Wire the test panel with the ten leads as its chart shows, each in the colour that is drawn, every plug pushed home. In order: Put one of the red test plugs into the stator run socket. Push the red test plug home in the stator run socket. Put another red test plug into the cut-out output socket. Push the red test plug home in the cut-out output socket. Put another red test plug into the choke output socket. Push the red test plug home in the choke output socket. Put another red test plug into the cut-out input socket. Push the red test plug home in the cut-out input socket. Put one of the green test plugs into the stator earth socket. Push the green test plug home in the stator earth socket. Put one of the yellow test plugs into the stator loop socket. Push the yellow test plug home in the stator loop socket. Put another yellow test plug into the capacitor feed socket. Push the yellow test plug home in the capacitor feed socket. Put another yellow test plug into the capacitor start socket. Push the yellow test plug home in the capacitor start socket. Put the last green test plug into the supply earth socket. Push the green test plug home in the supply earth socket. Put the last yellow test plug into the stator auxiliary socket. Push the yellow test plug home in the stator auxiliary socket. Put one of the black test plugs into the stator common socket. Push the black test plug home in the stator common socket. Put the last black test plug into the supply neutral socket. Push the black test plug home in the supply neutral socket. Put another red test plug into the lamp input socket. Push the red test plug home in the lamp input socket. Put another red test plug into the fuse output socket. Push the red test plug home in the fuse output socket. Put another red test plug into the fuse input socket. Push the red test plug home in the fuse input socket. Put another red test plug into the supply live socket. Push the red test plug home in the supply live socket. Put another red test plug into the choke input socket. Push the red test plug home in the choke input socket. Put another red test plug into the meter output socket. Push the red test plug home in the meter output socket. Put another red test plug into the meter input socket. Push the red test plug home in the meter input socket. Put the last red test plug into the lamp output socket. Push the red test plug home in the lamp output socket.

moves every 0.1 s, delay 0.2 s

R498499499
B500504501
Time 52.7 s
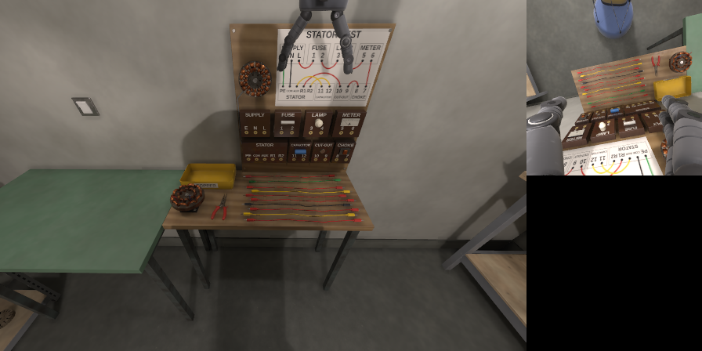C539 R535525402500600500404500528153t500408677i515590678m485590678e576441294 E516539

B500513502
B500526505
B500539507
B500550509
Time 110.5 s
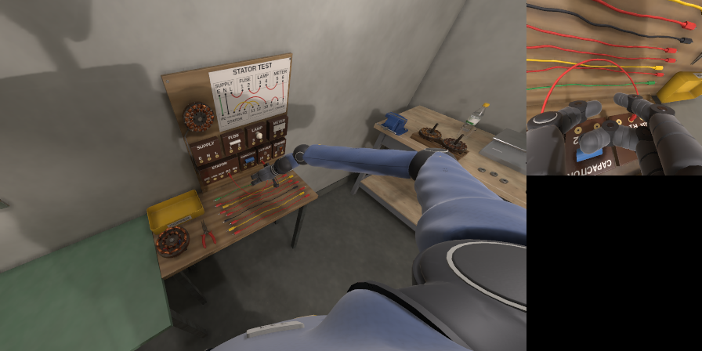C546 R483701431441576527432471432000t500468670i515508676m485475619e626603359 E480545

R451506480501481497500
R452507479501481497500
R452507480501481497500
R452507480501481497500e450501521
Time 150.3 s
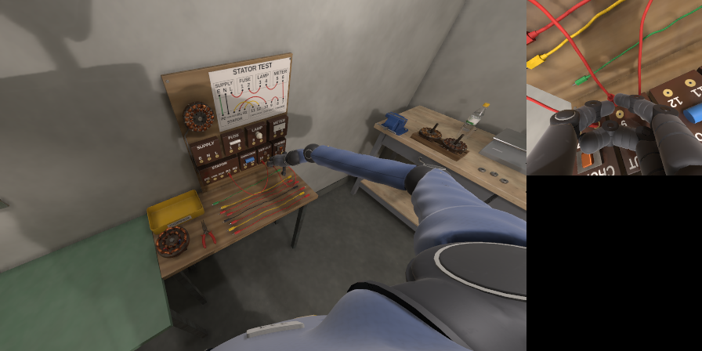C546 R515703472462570561408464484000t500489673i515509673m485475619e630614351 E480545

hold
R498493506498501499500
R497489514497502499500
R495489516498502499500
R494495511
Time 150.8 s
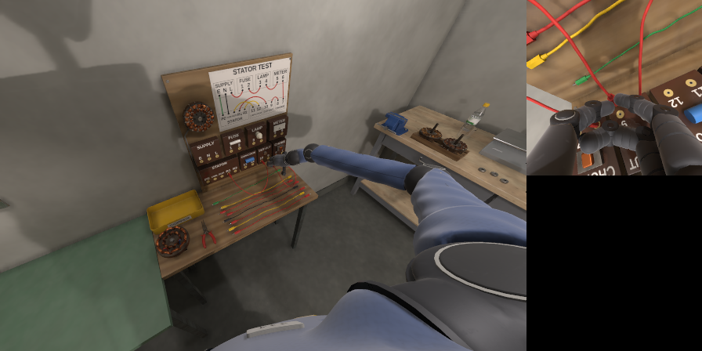C546 R515702475463571560408464486000t500489673i515509673m485475619e627613353 E480545

R494496508
R496496507
R496497506
R495498504
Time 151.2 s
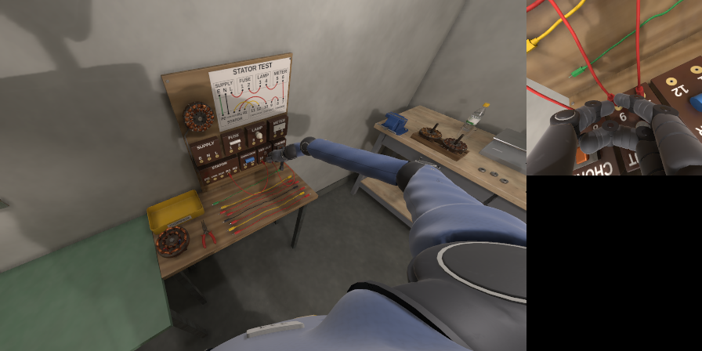C546 R513700479464572559407465487000t500489673i515509673m485475619e624614355 E480545

hold
R498497502
hold
R499498500
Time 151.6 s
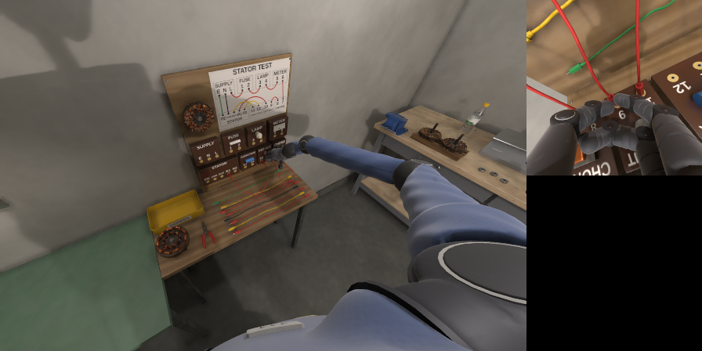C546 R512700481464572559407465487000t500489674i515508673m485475619e622614357 E480545

hold
hold
Rt500487500i500510503
Rt500488499i500516506
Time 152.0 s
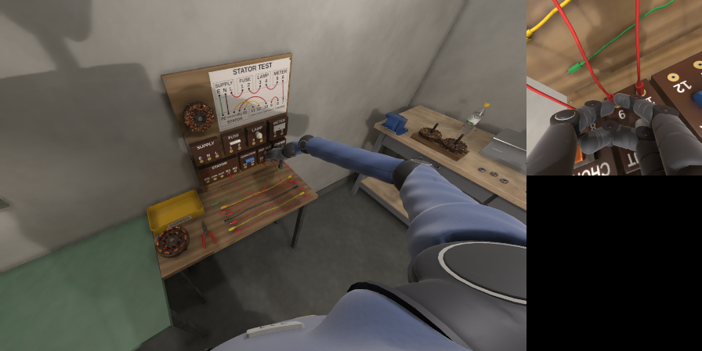C546 R512700482464572559407465487000t500489674i515508673m485475619e622614356 E480545

Rt500488499i500519506
Rt500488499i500507505
Rt500494498i500496501
Rt500499497i500491499
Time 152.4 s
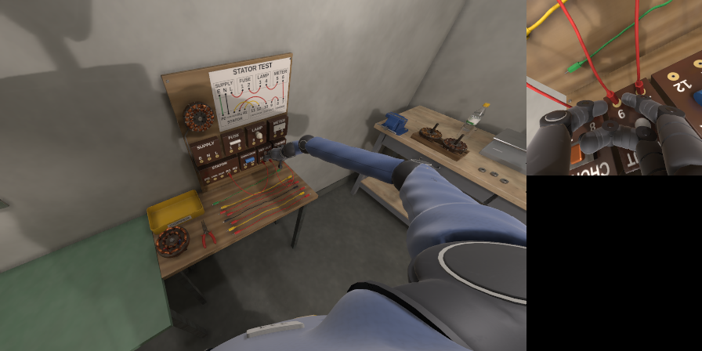C546 R512700482464572559407465487002t500475672i515524679m485475619e622614356 E480545

Rt500503497
Rt500503498i500496499
hold
Rt500501500
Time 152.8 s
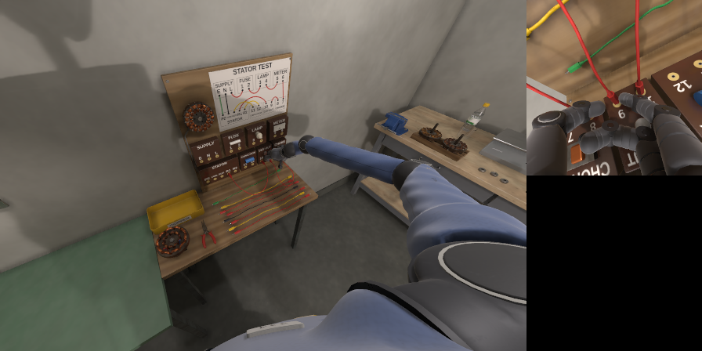C546 R512700482464572560407465487000t500475669i515516678m485475619e622614356 E480545

hold
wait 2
R502499493500501500500
R504500489501502501500
R504504489502502501500
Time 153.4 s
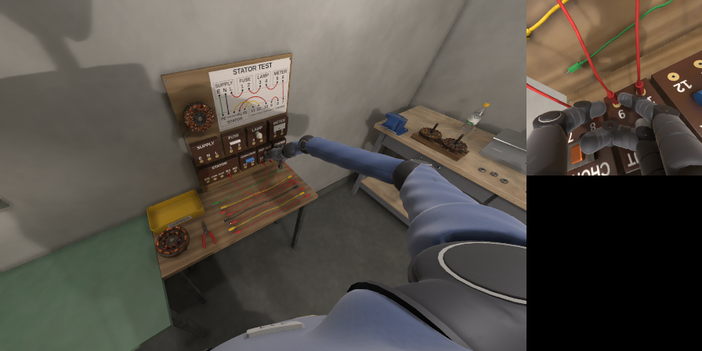C546 R512700482464572560407465487000t500476669i515515678m485475619e623614356 E480545

R502507492
R500505496
R499501498500501500500
hold
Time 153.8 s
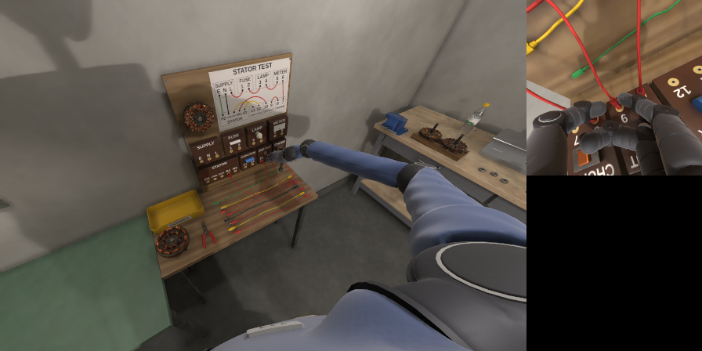C546 R514703478465571561407464489000t500476669i515515678m485475619e625616354 E480545

hold
hold
R500499499
R500500499
hold
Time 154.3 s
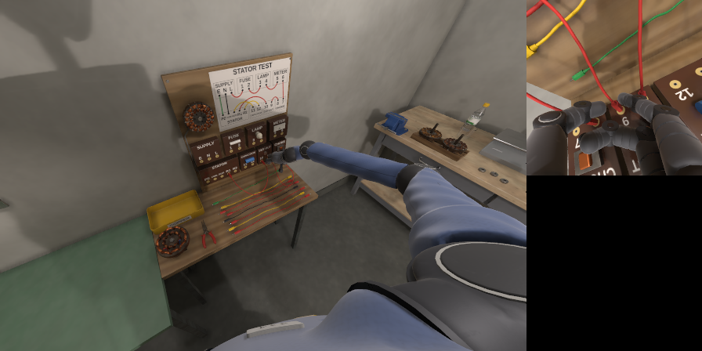C546 R514703478466571562407464490000t500476669i515515678m485475619e625616353 E480545

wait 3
R499498498
hold
hold
R499498499
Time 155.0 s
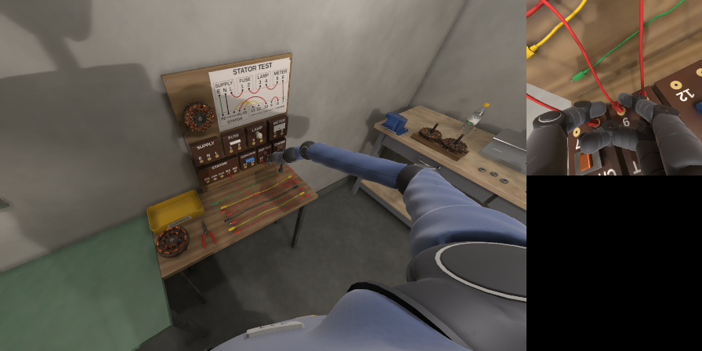C546 R514703478466571562407464490000t500476669i515515678m485475619e625616353 E480545

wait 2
Rt500512500i500489496
Rt500513499i500485493
Rt500511499i500487493
Rt500504500
Rt500507496i500490493
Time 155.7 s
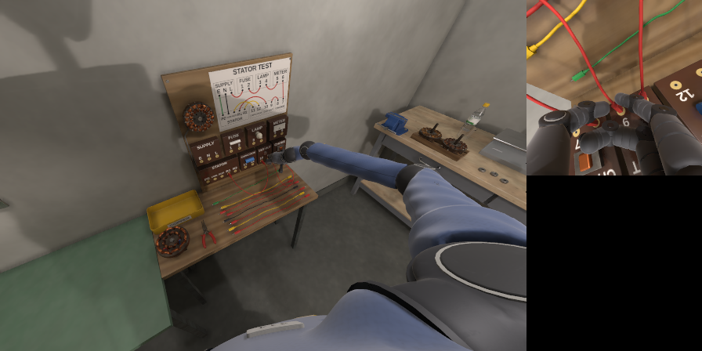C546 R514703478466571562407464490000t500486669i515505674m485475619e625616353 E480545

Rt500509495i500486492
Ri500483490
Rt500509495i500483490
hold
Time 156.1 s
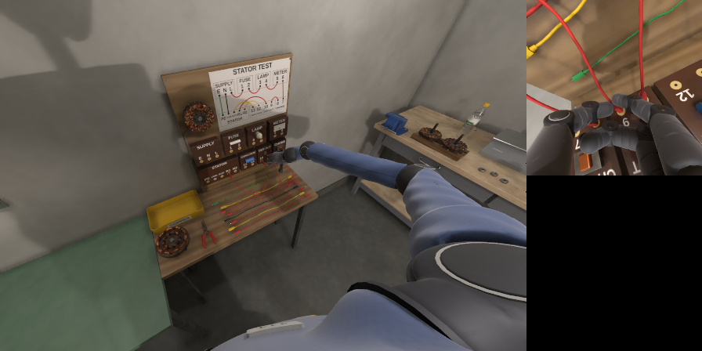C546 R514703478466571562407464490000t500488668i515505673m485475619e625616353 E480545

Ri500483490
hold
hold
R498498501
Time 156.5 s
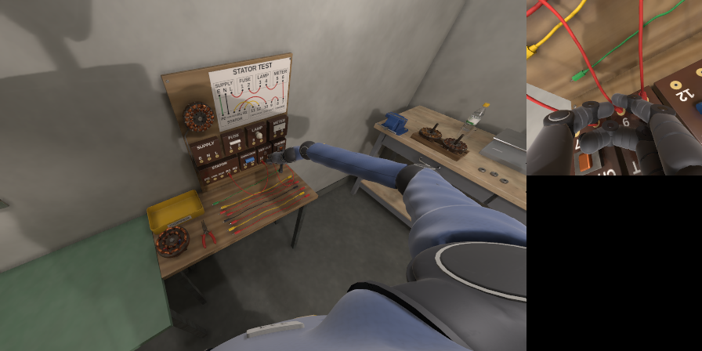C546 R514703478466571562407464490000t500488668i515505672m485475619e625616353 E480545

R497498503
R496497505501499500500e493498506
R495496507
R494496507
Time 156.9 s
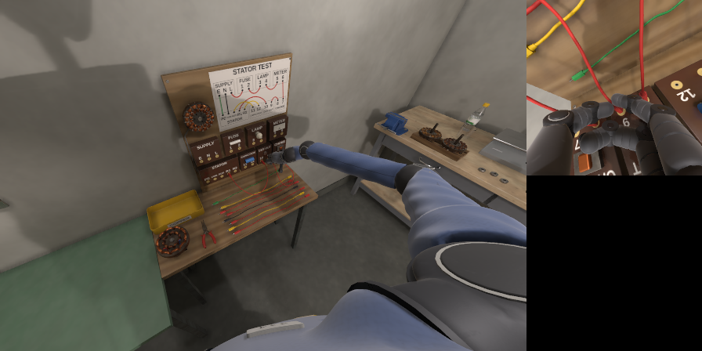C546 R513703479466571561407464490000t500488667i515504672m485475619e624616354 E480545

R493496507t500504500i500493499
R494497507t500507498i500491498
R495498506t500511496i500488497
R497499505t500514493i500486494
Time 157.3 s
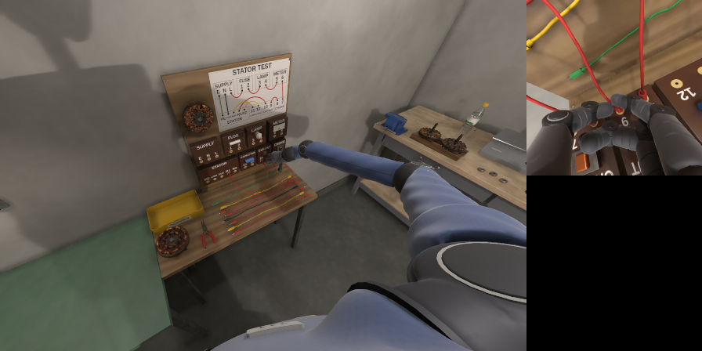C546 R512703481465571561407464489000t500487668i515503672m485475619e622616356 E480545

R497500506t500516492i500485493
R497499506t500518491i500483490
R496497505
R497497504
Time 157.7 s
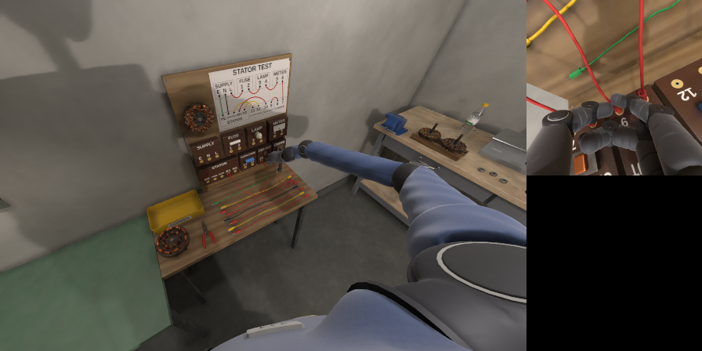C546 R512704481465571561407464489000t500488667i515503672m485475619e621616356 E480545

R498497502
R499497500
R499497500
hold
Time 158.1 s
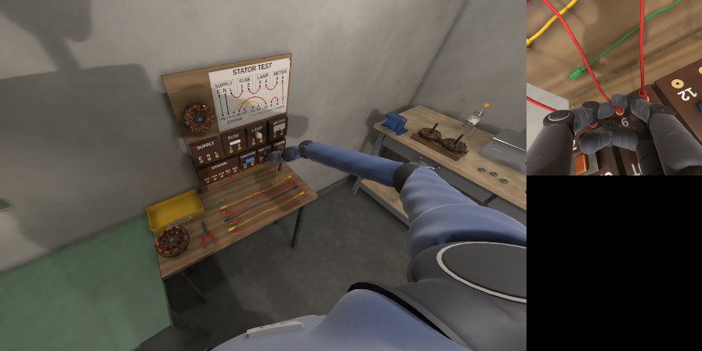C546 R513704480465571561407464489000t500489667i515504672m485475619e622616355 E480545

R498497500
hold
hold
Rt500489501i500505504
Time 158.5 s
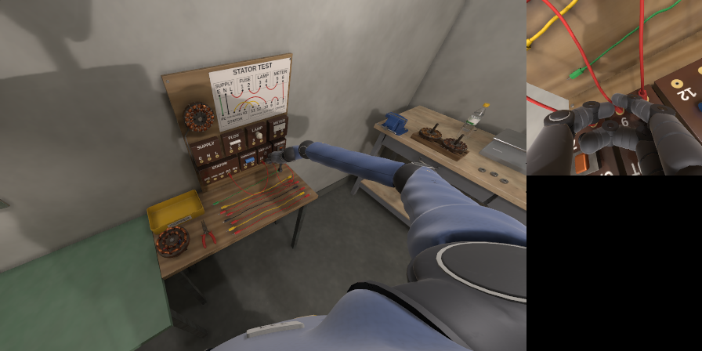C546 R513704480465571562407464489000t500489667i515505673m485475619e623616355 E480545

Rt500484503i500507505
Rt500487500
Rt500487500i500508505
Rt500489501i500506504
Rt500493502i500500501
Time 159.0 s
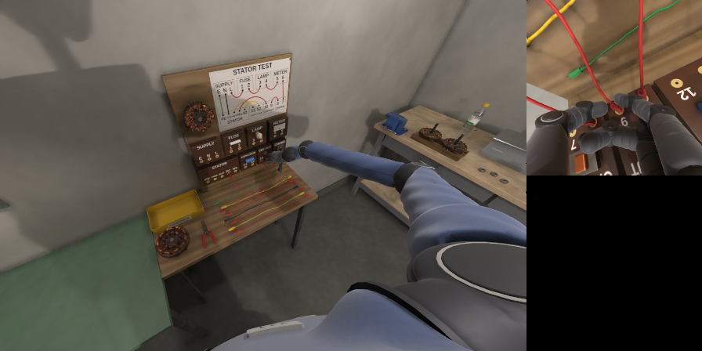C546 R512703480465571562407464489000t500476669i515510677m485475619e623616355 E480545

Rt500498502i500495498
Ri500494497
Rt500501500
Ri500496498
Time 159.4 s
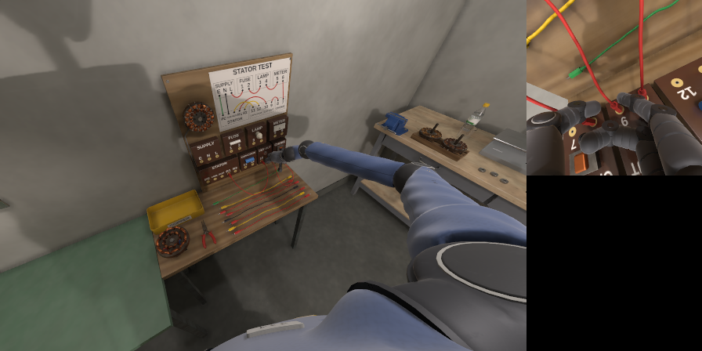C546 R513703480465570562407464489003t500467670i515511679m485475619e623616355 E480545

Ri500495497
Ri500494496
Ri500495496
Ri500497498
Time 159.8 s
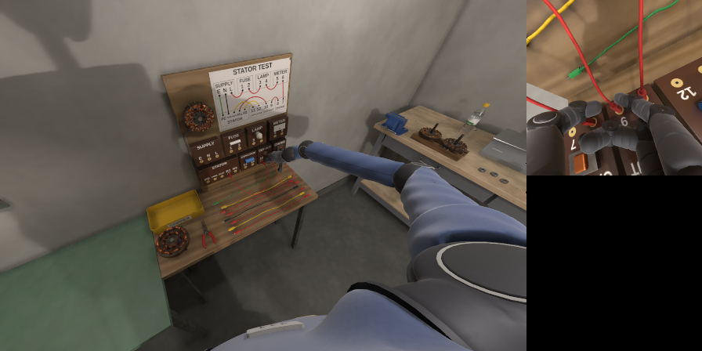C546 R512703480465570562407464489000t500468670i515507676m485475619e623616355 E480545

R500497498i500500501
R503490493i500503503
R507483486i500505504
R513482475500497500500i500506504
R519485465500494500500i500502501
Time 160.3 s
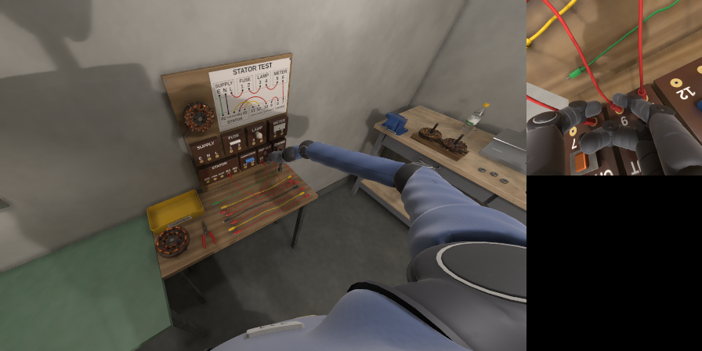C546 R514701478465570562407464489000t500468670i515507676m485475619e626614353 E480545

R523490457500491499500i500499499
R520493453500488499500i500497498
R506497451500485499500e529484482
R489499453500482500500e518487490
